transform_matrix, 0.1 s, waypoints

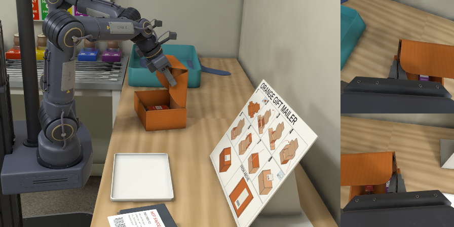R 461 -116 181, 54 4 -84, 7 -100 0, 2. L 457 88 181, 54 5 -84, 7 -100 -1, 2. Base. Camera 83 -1623 677, 22 90 -37, 97 -23 3
right matrix: 0.836 0.069 0.545 0.461 0.057 -0.998 0.038 -0.116 0.546 -0.001 -0.838 0.181; gripper: 0.002
left matrix: 0.836 0.075 0.544 0.457 0.059 -0.997 0.047 0.088 0.546 -0.008 -0.838 0.181; gripper: 0.002
base: 0.000 0.000 0.000

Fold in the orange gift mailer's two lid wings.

right matrix: 0.838 -0.012 0.545 0.460 -0.011 -1.000 -0.005 -0.110 0.545 -0.002 -0.838 0.183; gripper: 0.014
left matrix: 0.840 -0.047 0.540 0.448 -0.037 -0.999 -0.030 0.095 0.541 0.005 -0.841 0.191; gripper: 0.014
base: 0.000 0.001 0.000
